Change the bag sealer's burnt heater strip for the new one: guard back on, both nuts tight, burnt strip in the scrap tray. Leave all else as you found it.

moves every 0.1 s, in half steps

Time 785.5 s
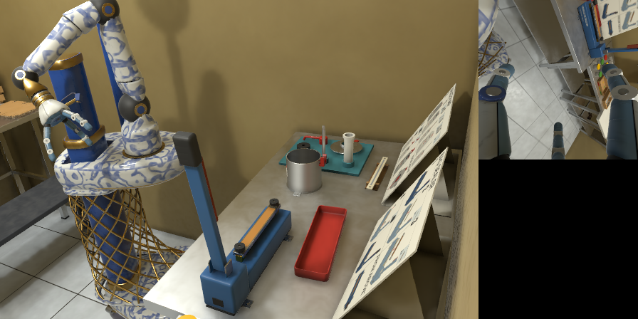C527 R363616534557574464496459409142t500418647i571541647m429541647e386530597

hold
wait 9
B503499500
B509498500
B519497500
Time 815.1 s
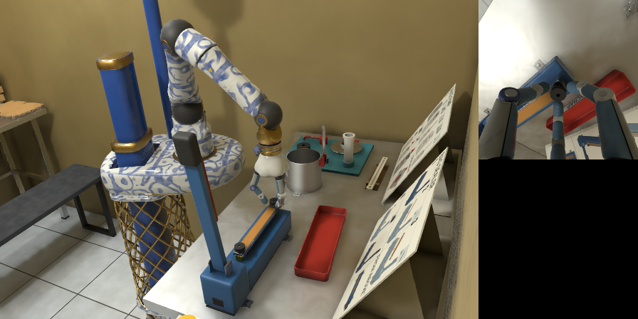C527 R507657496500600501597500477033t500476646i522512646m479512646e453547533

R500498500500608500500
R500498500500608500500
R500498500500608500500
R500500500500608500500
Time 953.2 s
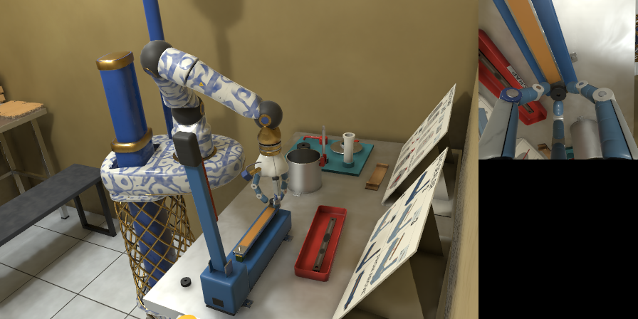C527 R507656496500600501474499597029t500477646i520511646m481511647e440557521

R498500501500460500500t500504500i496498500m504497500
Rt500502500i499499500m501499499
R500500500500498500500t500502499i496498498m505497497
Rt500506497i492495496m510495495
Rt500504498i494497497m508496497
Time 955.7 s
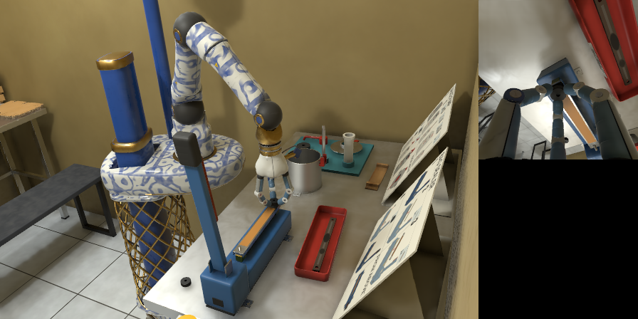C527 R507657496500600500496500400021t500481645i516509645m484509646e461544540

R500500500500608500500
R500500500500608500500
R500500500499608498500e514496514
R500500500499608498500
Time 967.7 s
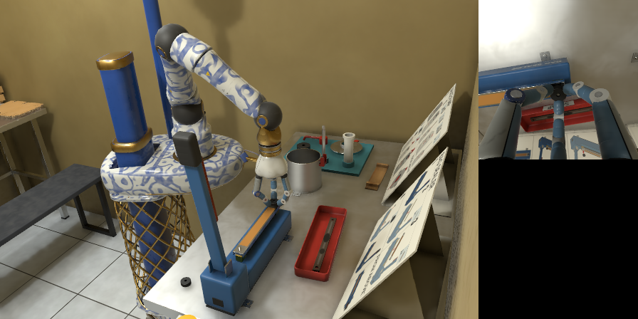C527 R507657496500600501595500530019t500483645i516508645m485510645e449549530

R500498500500612500500
R500496500500612500500
R500498500500614500500
R500498500500614500500e521490519
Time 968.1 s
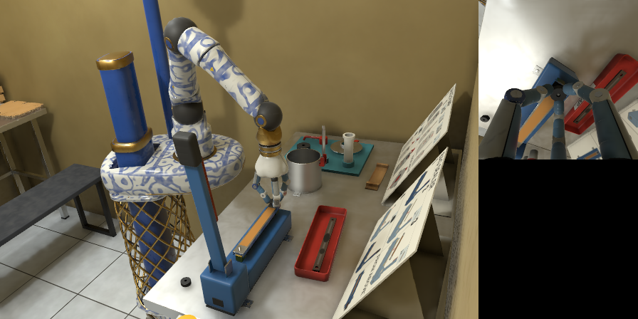C527 R507658496500600500587500451019t500483645i516508645m485510645e455546535

R500498500500612500500
R500498500499612498500i472487481m526482480
R500498500499612498500
R500498500502612499500
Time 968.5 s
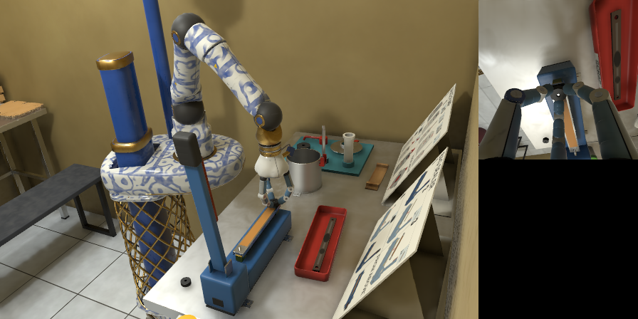C527 R507658496500600500524500403019t500483645i516508645m485510645e459544539

R500498500502612499500
R500498500500614500500e517496514
R500498500500608500500
R500498500500590500500
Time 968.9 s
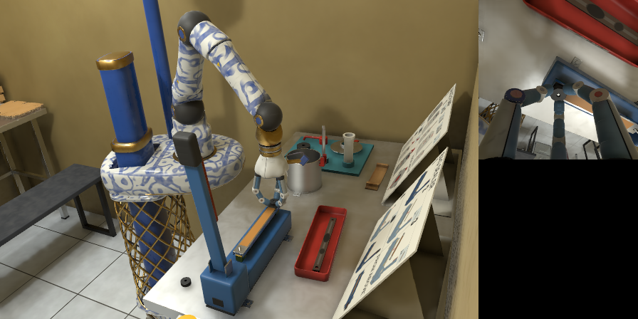C527 R507658496500600500455500411019t500483645i516508645m485510645e463544542

R500498500499570498500t500519490i474490484m522482484
R500498500499560498500t500514493i479494489m516484489
R499498498500558500500t500517491i476492486m519482486
R500498500500556500500t500519489i473491483m522481483
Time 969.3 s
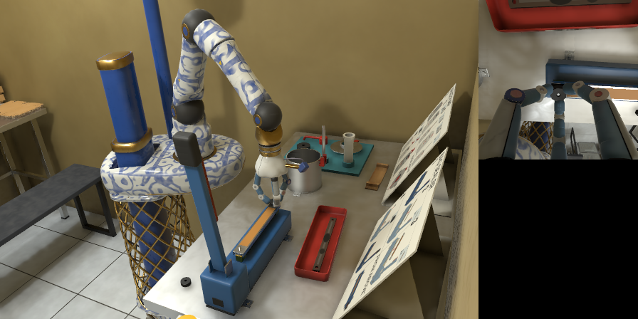C527 R507658496500600500419500441020t500482645i517507645m485511645e466543544

R500498500500558500500t500522488i470489481m524479481
R500498500500558500500i470490481
R500498500500556500500
R500498500500542500500m523478481
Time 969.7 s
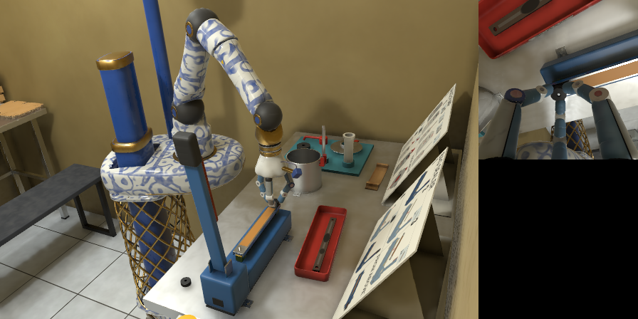C527 R507658496500600500403500478020t500482645i517506645m487512645e469543546

R499498498500530500500i469492481m522476481
R498498501500522500500
R498498501500520500500i469496482m521474480e497500500
R500498503500520500500
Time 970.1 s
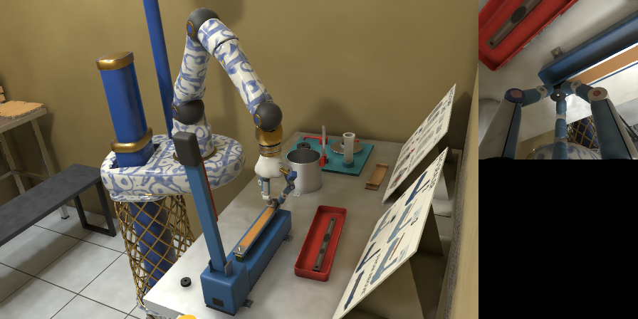C527 R507658495500600500400500497019t500483645i516504644m487514645e469543546

R500498503500520500500i469498482m520472480
R500498503500520500500t501522488m520471480
R500498503500520500500t501522488i468500482m519470480
R500500500500492500500t501522488m519469479
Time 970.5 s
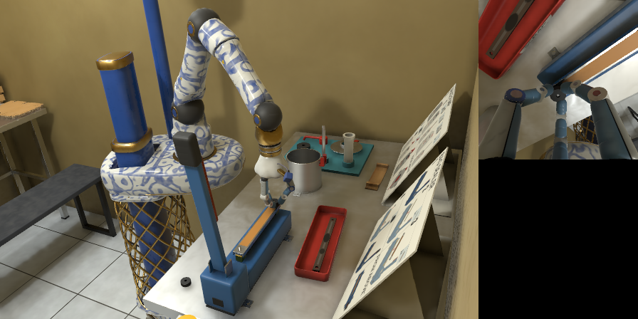C527 R507658495500600500400500509019t500483645i516504644m487514645e470543547

hold
Rt501522488i468501482m519468479
R500498503500502500500
hold
Rt501511494i483500492m514485490
Rt500501500i500499500m501500500
Rt500499500i501500500m499500500
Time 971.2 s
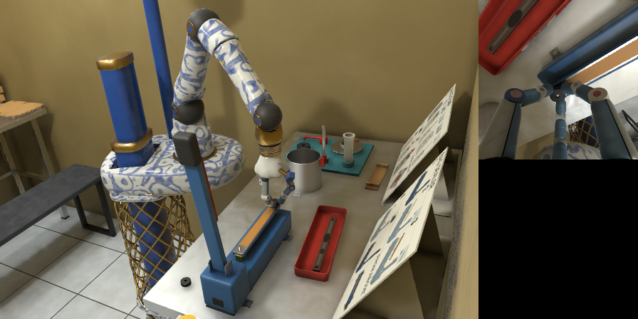C527 R507658495500600500400500502020t500482645i516505644m486514645e469543546

R500498503t500499500i500501500m498500500
Rt500498500i500502500m497500500
Rt500498500i500503500m497500500
Rt500493500i505507500m493501500
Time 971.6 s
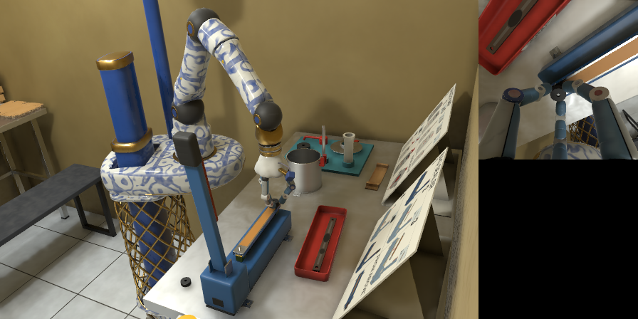C527 R507657496500600500400500503026t500479646i519505645m483515646e469543547

Ri506509500m494500500
Ri506508501m495499501
Rt500498501i503504501m497499501
R499486498
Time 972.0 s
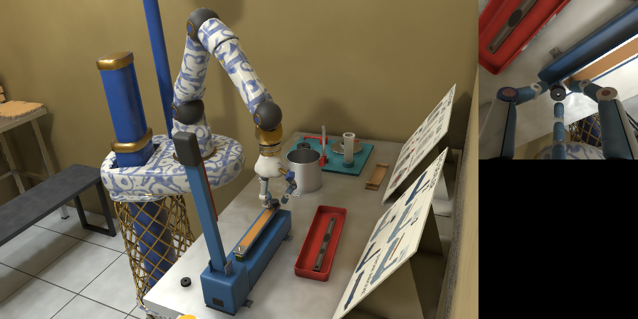C527 R507657496500600500400500503038t500473646i524514646m477515646e469543547

R497464500500496500500
R486448496493480498500i499500500
R466446490485456497500
R450454484477438498500t500499500m499500500
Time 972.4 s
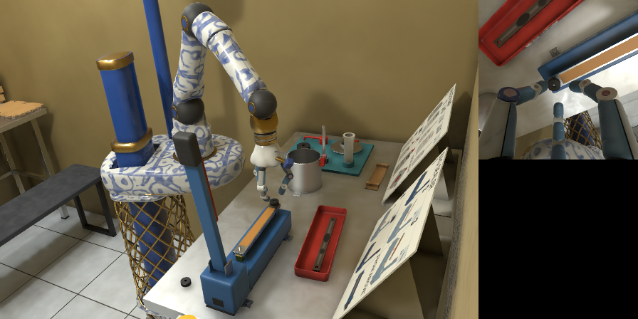C527 R504648494502600495401501487040t500473647i524514646m476514647e464539552

R444466482473430499500
R442472480471426503500
R441476479469424507500i501500501
R437482474469422513500
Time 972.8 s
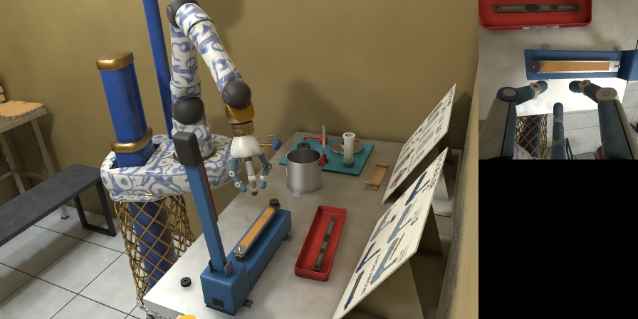C527 R492642490509597477421493439041t500472647i524514646m475514647e454534561

R428490463471416518500i501500500
R424504451478412523500
R419522440484410528500
R422536430493414532500e474520431
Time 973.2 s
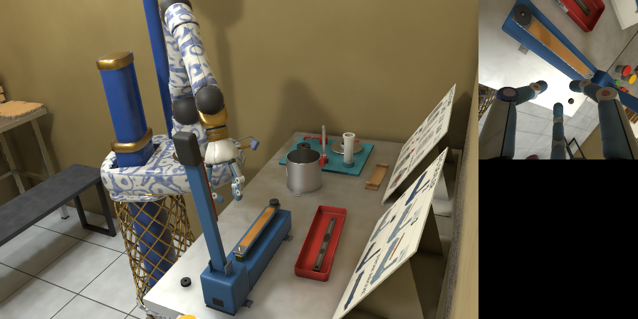C527 R477643480513594469473473408041t500472647i525514646m475514647e448533560

R428544428501422530500e470530413
R432550427507430528500
R438556427512434524500
R442560426515438521500
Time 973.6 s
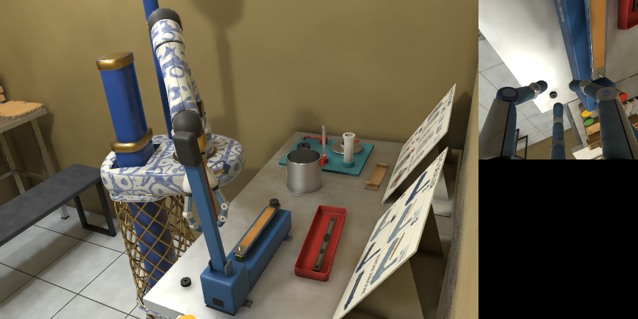C527 R463653465509597479529477407041t500472647i525514646m475514647e442542540

R443560428518442519500
R451556434517448517500
R459550443516456513500
R468540454513466510500
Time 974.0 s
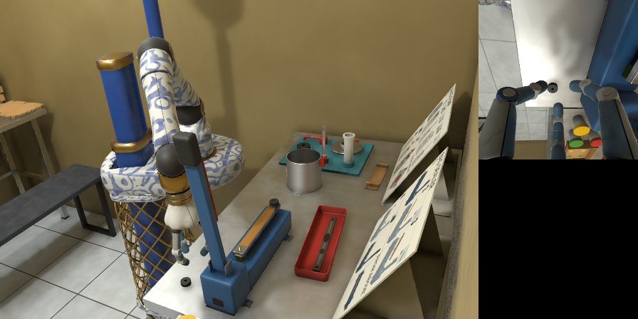C527 R452665451503600495564494423041t500472647i525514646m475514647e437557521

R474530465511474507500
R485518479505484503500
R494508492501492502500
hold
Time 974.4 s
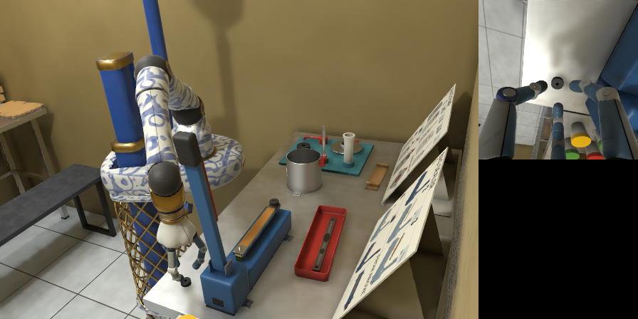C527 R448670446501600501574500433041t500472647i525514646m475514647e436565515

hold
R500500500
hold
hold
R499514498
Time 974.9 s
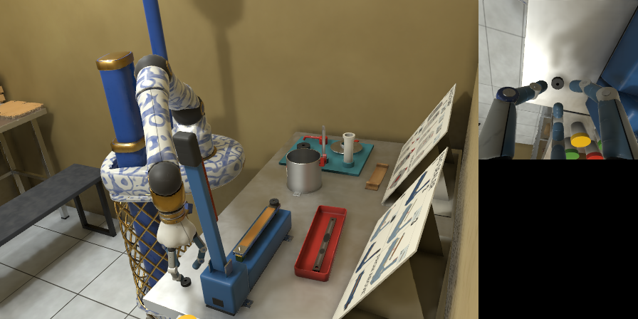C527 R448670446501600500574500433041t500472647i525514646m475514647e436565515

R497530497
R497538497
R499534498t500503500i498499500m503498500
R500528500t500509500i493496500m507496500
